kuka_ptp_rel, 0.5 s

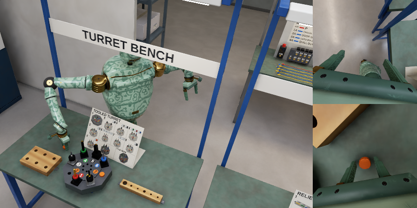R joints 79 116 -124 113 88 -52 94, 128 -555 25, 0 0 -100, -98 -20 0, 50. L joints 74 86 -46 139 133 -125 111, 338 367 330, 31 11 -94, 30 -95 -1, 110. Torso joints 401. Base. Camera 1534 -744 1511, -65 43 -63, 51 86 7

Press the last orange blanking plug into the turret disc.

R: PTP_REL {A1 -0.11, A2 0.00, A3 0.05, A4 -0.04, A5 0.06, A6 0.09, A7 -0.10}
R: GRIP(0.0)
L: PTP_REL {A1 0.02, A2 -0.07, A3 0.00, A4 -0.01, A5 0.04, A6 -0.09, A7 0.09}
